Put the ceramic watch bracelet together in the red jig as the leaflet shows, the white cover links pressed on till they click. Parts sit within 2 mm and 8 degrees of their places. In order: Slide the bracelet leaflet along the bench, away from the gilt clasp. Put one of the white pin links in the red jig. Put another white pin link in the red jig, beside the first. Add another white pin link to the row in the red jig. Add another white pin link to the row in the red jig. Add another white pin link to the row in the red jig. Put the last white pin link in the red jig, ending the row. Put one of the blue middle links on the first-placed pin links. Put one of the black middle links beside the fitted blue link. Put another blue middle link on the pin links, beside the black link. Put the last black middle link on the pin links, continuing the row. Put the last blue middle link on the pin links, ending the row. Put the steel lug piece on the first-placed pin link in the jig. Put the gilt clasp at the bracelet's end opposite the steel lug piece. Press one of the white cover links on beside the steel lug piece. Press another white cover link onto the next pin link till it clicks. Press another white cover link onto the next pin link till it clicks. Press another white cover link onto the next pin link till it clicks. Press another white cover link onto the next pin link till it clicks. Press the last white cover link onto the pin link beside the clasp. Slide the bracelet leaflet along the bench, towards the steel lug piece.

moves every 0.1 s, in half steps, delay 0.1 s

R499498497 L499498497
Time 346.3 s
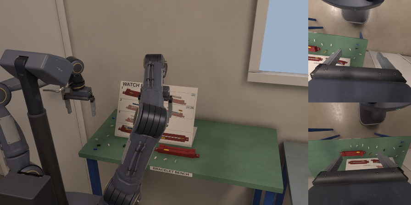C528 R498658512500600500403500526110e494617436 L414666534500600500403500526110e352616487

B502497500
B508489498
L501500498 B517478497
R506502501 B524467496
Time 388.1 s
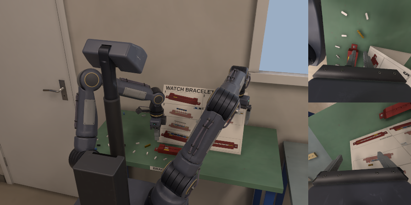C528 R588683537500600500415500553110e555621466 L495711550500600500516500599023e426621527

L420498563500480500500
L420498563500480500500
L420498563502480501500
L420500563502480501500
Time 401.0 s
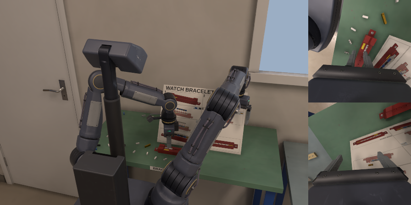C528 R589683537500600500415500553110e555621466 L512711529500600500495500600023e440621521

L483504465500464500500
L483512470500466500500
L484518475500466500500
L488520481500470500500
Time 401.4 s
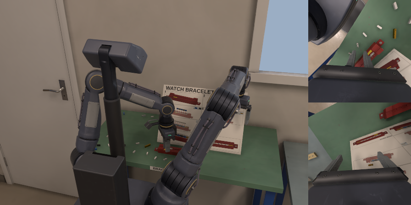C528 R589683537500600500415500553110e555621466 L509713523500600500468500595023e439619517

L493520489500476500500
L497520494500484500500
L498520496500492500500
L497514498
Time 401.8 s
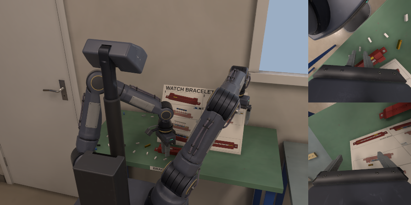C528 R589683537500600500415500553110e555621466 L508718521500600500456500590023e441619516

L496508500
L497504501
hold
hold
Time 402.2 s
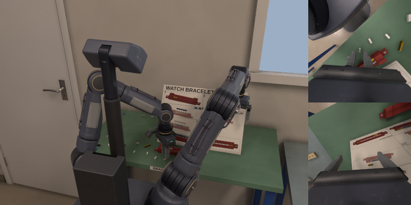C528 R589683537500600500415500553110e555621466 L508719521500600500456500590023e441619517

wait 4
L497508498501496498500
L497518498
L497522498500496500500
L497520498
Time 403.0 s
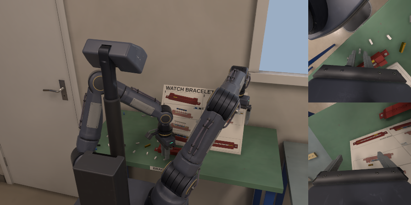C528 R589683537500600500415500553110e555621466 L508722521500600500454500589023e443620517

L497514498
L498508499
hold
hold
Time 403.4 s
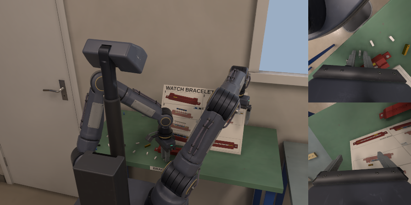C528 R589683537500600500415500553110e555621466 L508725521500600500454500589023e444620517

L498498499500500500477
hold
hold
hold
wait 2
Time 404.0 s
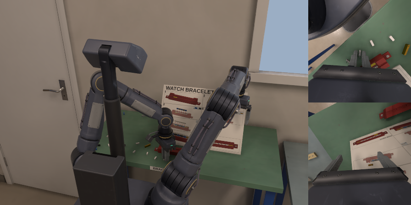C528 R589683537500600500415500553110e555621466 L508724521500600500454500589005e444620517

hold
hold
hold
hold
L497486498500502500500
